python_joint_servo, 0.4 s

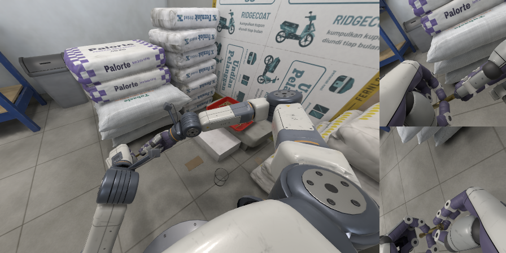R joints 80 59 -97 124 -109 28 -54, 468 -42 415, -11 96 -25, 74 -9 -67, 4, tips 16 37 125, 23 56 126, 6 56 126, -10 42 59, -22 40 54. L joints 21 4 -47 131 -23 -99 53, 471 -2 401, 37 -20 -91, -92 -18 -34, 0, tips 18 -34 107, 19 -50 108, 7 -45 63, -10 -43 56, -22 -41 51. Torso joints 118. Base. Head -32 44. Camera 120 -43 834, 61 -38 -69, -53 -85 0
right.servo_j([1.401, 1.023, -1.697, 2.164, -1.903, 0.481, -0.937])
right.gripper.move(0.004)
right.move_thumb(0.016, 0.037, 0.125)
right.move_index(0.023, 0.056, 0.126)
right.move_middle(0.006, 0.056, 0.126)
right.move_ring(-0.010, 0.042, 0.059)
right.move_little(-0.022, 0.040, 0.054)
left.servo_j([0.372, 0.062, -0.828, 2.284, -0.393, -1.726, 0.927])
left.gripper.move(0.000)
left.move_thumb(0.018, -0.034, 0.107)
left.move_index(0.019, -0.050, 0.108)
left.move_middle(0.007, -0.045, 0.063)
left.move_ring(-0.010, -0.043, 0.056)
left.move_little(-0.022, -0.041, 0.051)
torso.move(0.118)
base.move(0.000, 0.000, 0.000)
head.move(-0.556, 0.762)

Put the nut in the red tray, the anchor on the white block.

right.servo_j([1.323, 1.051, -1.672, 2.179, -2.120, 0.375, -0.940])
right.gripper.move(0.000)
right.move_thumb(0.016, 0.043, 0.123)
right.move_index(0.023, 0.052, 0.125)
right.move_middle(0.006, 0.052, 0.125)
right.move_ring(-0.010, 0.042, 0.060)
right.move_little(-0.021, 0.040, 0.054)
left.servo_j([0.372, 0.063, -0.829, 2.284, -0.394, -1.726, 0.927])
left.move_thumb(0.020, -0.046, 0.102)
left.move_index(0.023, -0.036, 0.096)
left.move_ring(-0.011, -0.043, 0.056)
left.move_little(-0.021, -0.041, 0.051)
